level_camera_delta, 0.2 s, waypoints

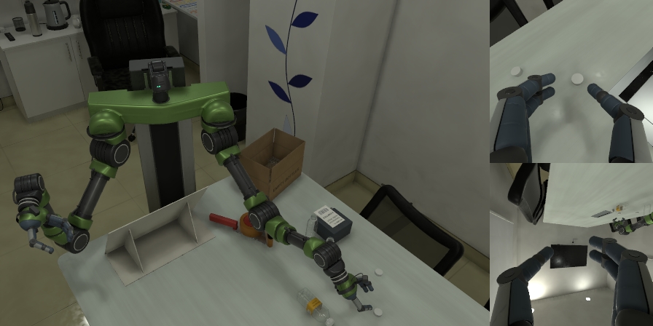R -549 1010 860, 77 38 -51, 49 14 86, 54, tips 0 -36 146, 12 35 147, -12 35 146. L 469 1294 869, 76 65 4, -12 20 -97, 49, tips 0 33 145, 12 -32 146, -12 -33 147. Base. Camera 2131, 1 62 78, 100 -2 0

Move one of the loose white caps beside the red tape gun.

R500501500500500500501t500500500i500500500m500500500 L505509498500502500501t500499500i500500501m500500500 B500500500
